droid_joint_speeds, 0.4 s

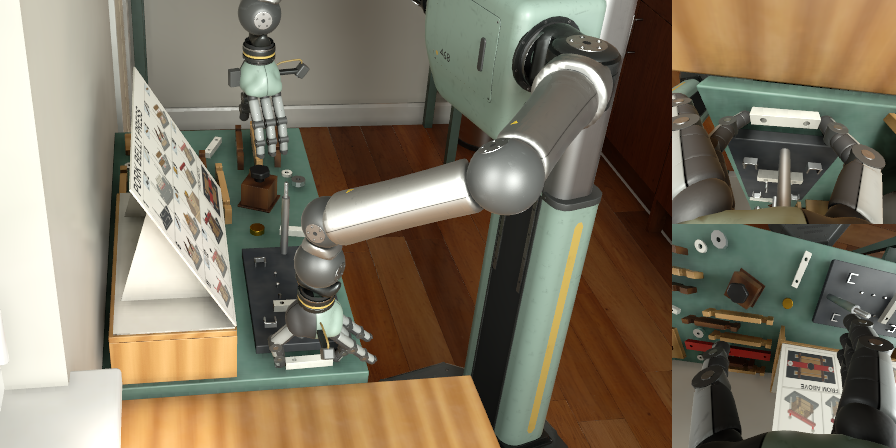R joints 123 41 -119 124 -71 16 79, 443 -198 227, 0 0 -100, 0 100 0, 126, tips 0 -75 145, 23 74 147, 0 74 147, -23 74 147. L joints 91 42 -121 96 -53 7 -50, 506 218 18, -6 -19 -98, 97 -24 -1, 78, tips 0 50 145, 23 -100 131, 0 -46 147, -23 -102 129. Torso joints 763. Base. Camera 1033 1304 1078, -38 -74 -55, -91 42 6

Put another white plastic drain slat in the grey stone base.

[0.01, 0.00, 0.00, 0.00, 0.00, 0.01, 0.00, 0.00, 0.000, 0.000, 0.000, 0.000, 0.000, 0.000, 0.000, 0.000, 0.000, 0.000, 0.000, 0.000, 0.01, 0.00, 0.00, 0.01, -0.01, 0.00, 0.01, 0.52, 0.000, -0.028, 0.000, 0.000, 0.026, 0.023, 0.000, 0.047, -0.005, 0.000, 0.020, 0.017, 0.000, 0.000, 0.000, 0.000]
